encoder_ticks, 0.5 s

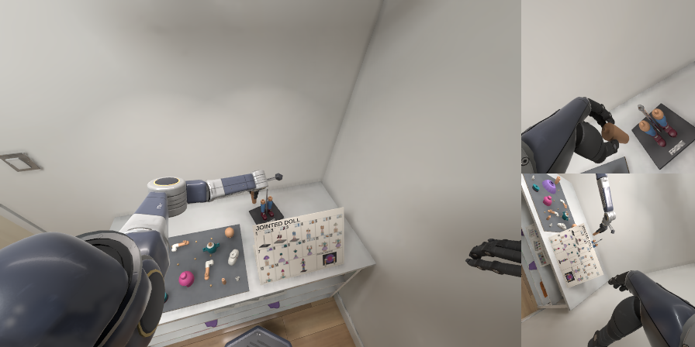R joints 91 65 -45 114 98 -101 -49, 359 -363 554, 30 -17 -94, 51 86 0, 96, tips 15 -12 123, 21 106 124, 4 106 125, -13 107 122, -28 104 102. L joints 32 66 -99 60 33 -65 89, 631 269 244, 0 1 -100, -76 -65 0, 24, tips 15 -26 124, 24 -66 125, 6 -65 126, -11 -42 56, -22 -42 51. Torso joints 782. Base. Camera 111 29 909, 69 27 -68, 36 -93 0
3086,2791,1538,3343,3160,903,1487,96,15,-12,123,21,106,124,4,106,125,-13,107,122,-28,104,102,2416,2802,919,2731,2426,1309,3058,24,15,-26,124,24,-66,125,6,-65,126,-11,-42,56,-22,-42,51,782,0,0,2048

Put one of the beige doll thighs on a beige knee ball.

3087,2792,1540,3344,3162,902,1488,96,15,-12,123,21,106,124,4,106,125,-13,107,122,-28,104,102,2311,2805,958,2591,2462,1390,2963,9,16,-43,120,22,-57,123,7,-56,123,-11,-43,56,-21,-41,51,782,0,0,2048
